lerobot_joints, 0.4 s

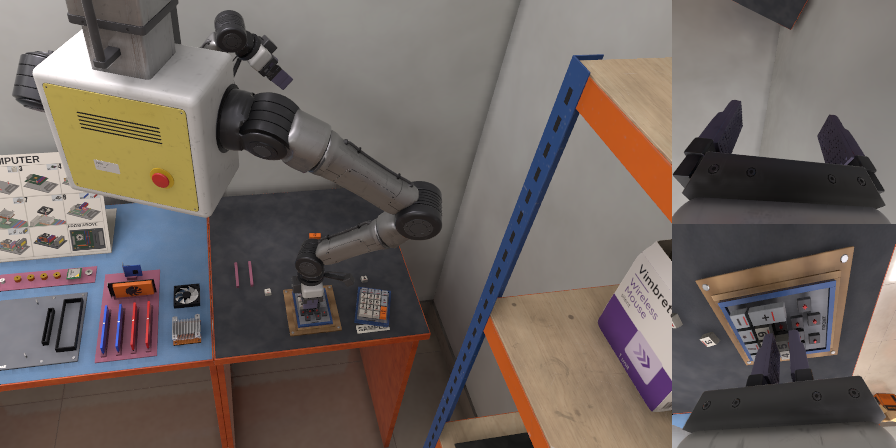R joints 23 60 -106 112 11 -51 -24, 119 -311 46, 0 0 -100, -91 -41 0, 15. L joints 45 -4 -45 115 30 -102 17, 456 -118 517, 42 -53 -74, 78 62 -1, 94. Torso joints 590. Base. Camera -838 -524 1298, 71 12 -70, 23 -97 7
{"right_j1.pos": 22.6, "right_j2.pos": 60.0, "right_j3.pos": -105.5, "right_j4.pos": 112.3, "right_j5.pos": 11.5, "right_j6.pos": -50.8, "right_j7.pos": -23.5, "right_grip.pos": 16, "left_j1.pos": 45.1, "left_j2.pos": -4.4, "left_j3.pos": -45.0, "left_j4.pos": 114.9, "left_j5.pos": 30.2, "left_j6.pos": -101.9, "left_j7.pos": 17.3, "left_grip.pos": 100, "t1.pos": 590.4, "forward.pos": 0.0, "left.pos": 0.0, "turn_left.pos": 0.0}

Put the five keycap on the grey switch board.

{"right_j1.pos": 22.5, "right_j2.pos": 59.9, "right_j3.pos": -105.5, "right_j4.pos": 112.2, "right_j5.pos": 11.4, "right_j6.pos": -50.7, "right_j7.pos": -23.5, "right_grip.pos": 32, "left_j1.pos": 45.1, "left_j2.pos": -4.4, "left_j3.pos": -45.0, "left_j4.pos": 114.9, "left_j5.pos": 30.2, "left_j6.pos": -101.9, "left_j7.pos": 17.3, "left_grip.pos": 100, "t1.pos": 590.3, "forward.pos": 0.0, "left.pos": 0.2, "turn_left.pos": 0.0}
